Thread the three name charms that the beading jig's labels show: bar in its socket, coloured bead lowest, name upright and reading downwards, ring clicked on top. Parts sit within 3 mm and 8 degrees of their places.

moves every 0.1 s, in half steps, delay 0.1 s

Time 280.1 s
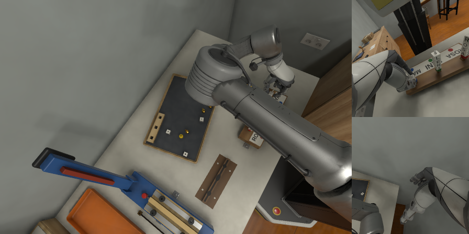C568 R541578381500600500437500577104t509490633i525612635m507613635r489613631e637547392 L569676334492599488415500553011t516468634i516429636m507452571r489454563e504587302

L498496499m500501507r500502507
L500480497i500501500m500500506r500501505
L501462498m500501504
L501440498500510500500m500500502r500500502
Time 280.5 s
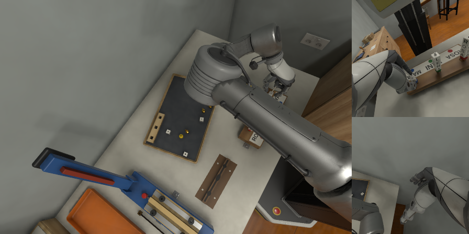C568 R541579381500600500437500577104t509490633i525612635m507613635r489613631e636547392 L569672335492599488415500553013t515470634i516428636m507453578r489457570e503584301

L500422497500522500500m500500502
L493414499500530500500
L479422501500536500500e516448505
L452458505499536502500
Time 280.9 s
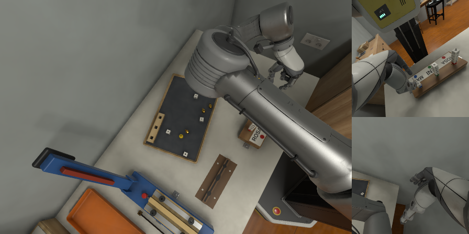C568 R541579381500600500437500577104t509490633i525612635m507613635r489613631e637547392 L566655335491599491428500570013t515470634i516428636m507453580r489456571e505573301

L427498508497536500500
L416524509497538500500
L416536509499538502500
L418542508502538501500
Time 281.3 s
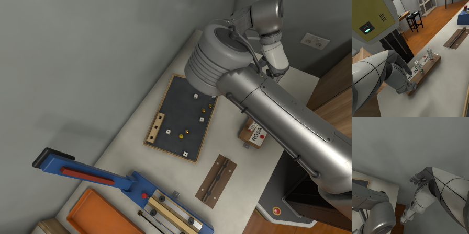C568 R541579381500600500437500577104t509490633i525612635m507613635r489613631e636547392 L549658337489599493450501587013t515470634i516428636m507453580r489456571e505574301

L421544508502538501500
L420544507500538503500
L418544508500536503500
L420544510500536503500
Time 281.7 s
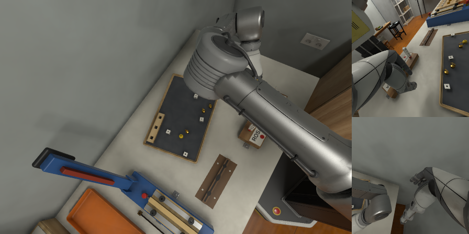C568 R541578381500600500437500577104t509490633i525612635m507613635r489613631e637547392 L532667339487599496476500597013t515470634i516428636m507453580r489456571e504578301

L421546508500538503500
L425548506500538503500
L435548507502538501500
L459544503502534501500
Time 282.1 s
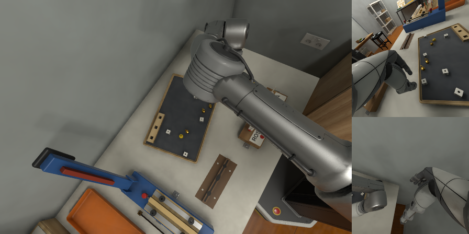C568 R541579381500600500437500577104t509490633i525612635m507613635r489613631e637547392 L516677342487599500504500600013t515470634i516428636m507453580r489456571e504583301

L480536499500528503500
L491520498500516503500
hold
hold
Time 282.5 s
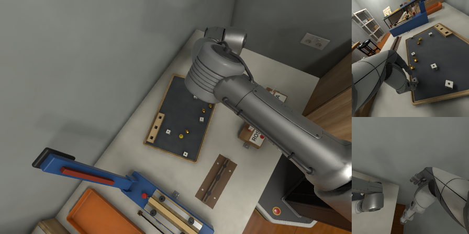C568 R541579381500600500437500577104t509490633i525612635m507613635r489613631e637547392 L513682342486599502517501599013t515470634i516428636m507453580r489456571e504585302

hold
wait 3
L501516496t500497500i500504500
L499530494500498500500t501495500i501506500
L500526497i501506500
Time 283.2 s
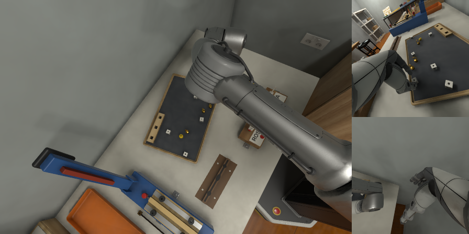C568 R541578381500600500437500577104t509490633i525612635m507613635r489613631e637547392 L513685341486599502516501599011t515469634i516430636m507453580r489456571e505587302

L501514498t501496500i501506500
L503506497t501496500i501506500
Lt500499500i500504500
Lt500497499i500504498m500500499r500500499
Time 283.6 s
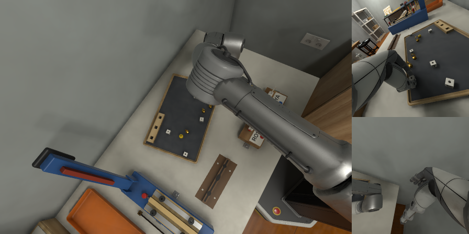C568 R541579381500600500437500577104t509490633i525612635m507613635r489613631e637547392 L513688341486599502516501599005t516465634i517436636m507453580r489456571e505589303

Lt501493498i501507497m500500496r500500497
Lt501492498
Lt501491498i501507498r500500497
L501496498t501492498m500500497r500500497
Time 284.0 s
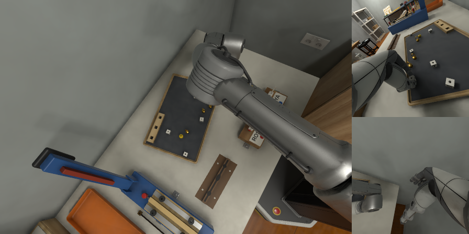C568 R541579381500600500437500577104t509490633i525612635m507613635r489613631e637547392 L513688341486599502516501599004t516465634i517437635m507453577r489456569e505589303

L501490498t501492498m500500497r500500497
L501482498503498500500t500492498i501508498m500500497r500500497
L505468497501490498500t500492498m500500497r500499497e500482500
L513452497500478500500
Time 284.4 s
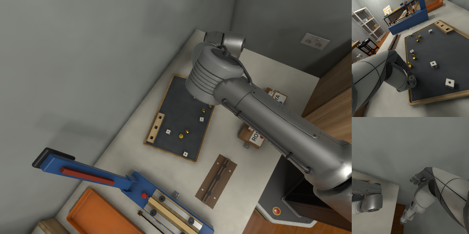C568 R541579381500600500437500577104t509490633i525612635m507613635r489613631e637547392 L513685341486599502514500599004t516464634i517437636m507453574r489456565e504586302

L531442494500470500500t500493498m500500497r500499498
L550442492500466500500
L562448491498464499500t500493498m500499498r500499499
L568454489498462499500
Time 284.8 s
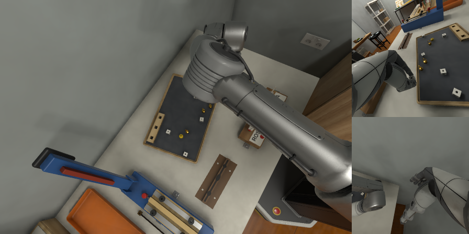C568 R541579381500600500437500577104t509490633i525612635m507613635r489613631e637547392 L521674340486599499491500600004t516465634i517437636m507453571r489455563e503580301

L573458490498462499500
L573462490498464499500
L574462488500464500500
L574462488500462500500
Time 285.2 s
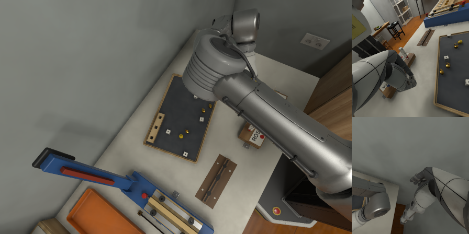C568 R541579381500600500437500577104t509490633i525612635m507613635r489613631e637547392 L536665338486599495464500593004t516465634i517437636m507452570r489454562e504577300

L574462488500462497500
L574462488500464497500
L574466488500464497500t500492498
L577472488500462497500
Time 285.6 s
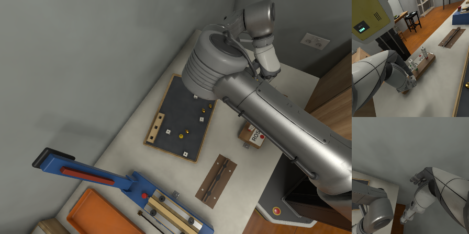C568 R541579381500600500437500577104t509490633i525612635m507613635r489613631e636547392 L552657336488599491440500580004t516465634i517437636m507452570r489454562e503574299

L576484489498462499500
L568498489498464499500
L546510491501468498500e494506495
L522516495501472498500
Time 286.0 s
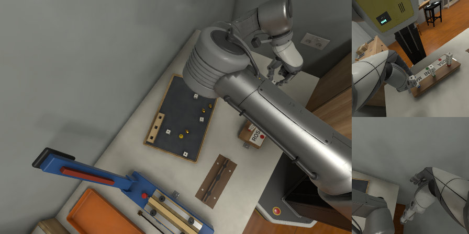C568 R541579381500600500437500577104t509490633i525612635m507613635r489613631e636547392 L568654334491599488421500561004t516465634i517437636m507452570r489454562e504573300

L508512496501484498500
hold
hold
hold
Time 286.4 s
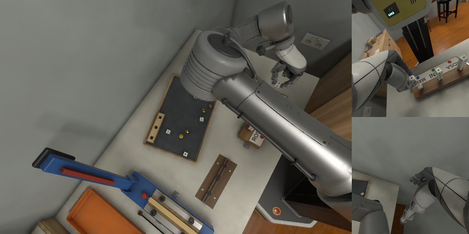C568 R541579381500600500437500577104t509490633i525612635m507613635r489613631e636547392 L569656334493599488415500553004t516465634i517437636m507452570r489454562e503574299

L501500498
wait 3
L500502497
L500506497
L500510497
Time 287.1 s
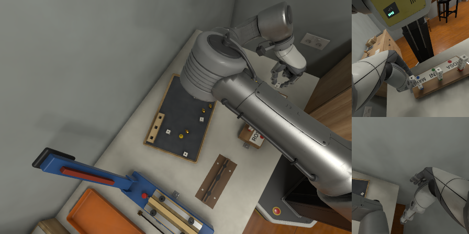C568 R541579381500600500437500577104t509490633i525612635m507613635r489613631e636547392 L569657334493599488415500553004t516465634i517437636m507452570r489454562e502575299

L501510498
L501506498
hold
hold
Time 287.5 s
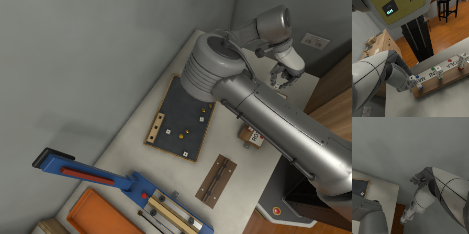C568 R541579381500600500437500577104t509490633i525612635m507613635r489613631e636547392 L569659334493599488415500553004t516465634i517437636m507452570r489454562e503576299

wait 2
L500534497t500496499i501504499
L500566497t500501500i500501500
L500562497i500499500
L501540498t500501500
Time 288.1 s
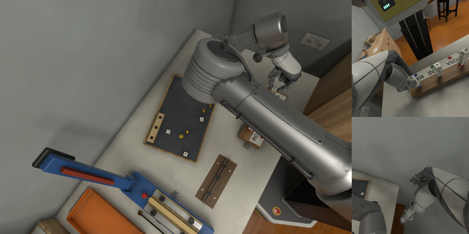C568 R541579381500600500437500577104t509490633i525612635m507613635r489613631e636547391 L569668334493599487415501553006t516466634i517436636m507452570r489454562e503583301

L503518497i500499500
L503504497t500501500i500498500
Lt499505500i499494500m500500501
Lt499506500i499492500m500501505r500501504
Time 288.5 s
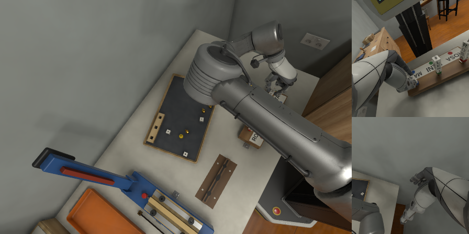C568 R541578381500600500437500577104t509490633i525612635m507613635r489613631e636547392 L569672334493599488415500553008t516467634i517435636m507452570r489454562e503584301

Lt499504500i499494500m500500505r500501506
Lt500501500m499499504r500501506
L500496497t500499500m499501505r500501505
L500480497
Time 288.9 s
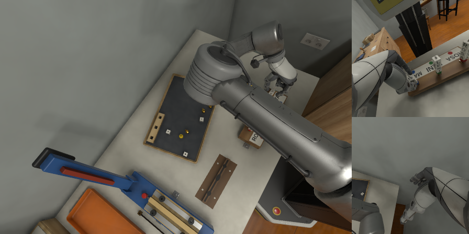C568 R541579381500600500437500577104t509490633i525612635m507613635r489613631e636547392 L569672334493599488415500553016t515472634i516428636m507452575r489456568e503584301

L501462498m500501504r500501502
L501438498500498500500r500500501
L497422495m500500502
L478422482500496500500m500500501
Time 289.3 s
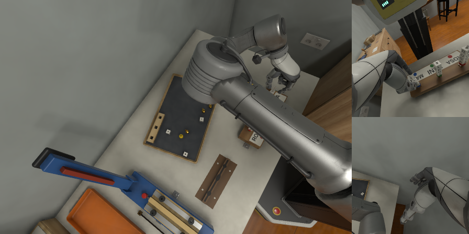C568 R541579381500600500437500577104t509490633i525612635m507613635r489613631e636547392 L569662334493599488415500552015t515471634i516427636m507453579r490457571e502576298

L454434468
L431468454498498499500
L416500445498496499500
L411520441e454502427
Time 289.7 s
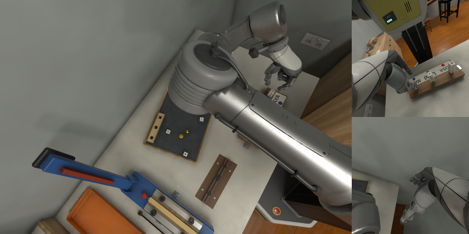C568 R541578381500600500436500577104t509490633i525612635m507613635r489613631e637547392 L558651327494599488414501551014t515471634i516427636m507453580r490456571e492571284

L413526442499498502500
L416528445499498502500
L416528445499496502500
L415528443
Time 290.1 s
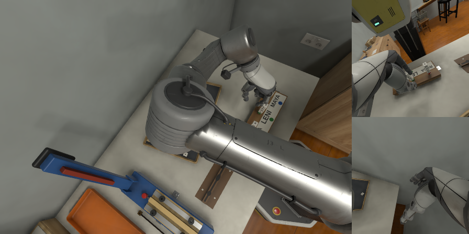C568 R541579381500600500437500577104t509490633i525612635m507613635r489613631e637547392 L538657314494599488413501548014t515471634i516427636m507453580r490456571e484572267

L416528445499498502500
L416528445499496502500
L416528445e484510438
L416528445499498502500e489506447
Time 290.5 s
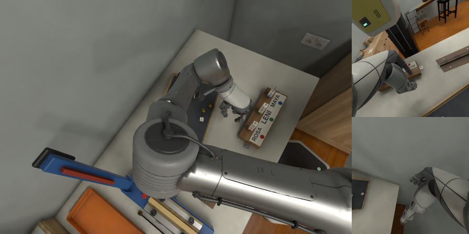C568 R540579381500600500437500577104t509490633i525612635m507613635r489613631e637547392 L519664302494599488411501546014t515471634i516427636m507453580r490456571e479574251

L418528446500498503500
L416528445500496503500
L416528445
L416528445499498502500
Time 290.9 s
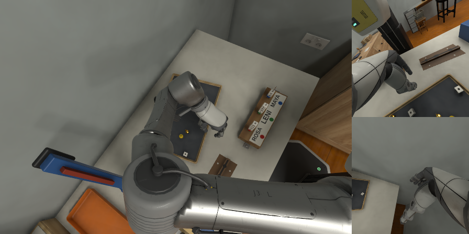C568 R540579381500600500437500577104t509490633i525612635m507613635r489613631e637547392 L501670289495599488410500544014t515471634i516427636m507453580r490456571e477576238

L419528447499498502500
L429532455500496503500
L441532462500496503500
L461532476e499514502
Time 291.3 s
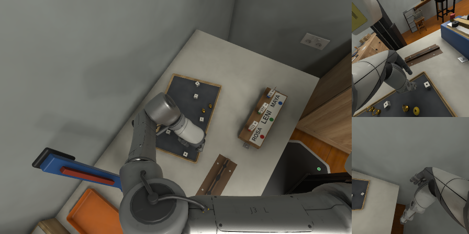C568 R540578381500600500437500577104t509490633i525612635m507613635r489613631e637547392 L483677278495599488409500541014t515471634i516427636m507453580r490456571e477580231

L482528488
L497514497
L503502500
L503498500500498500500
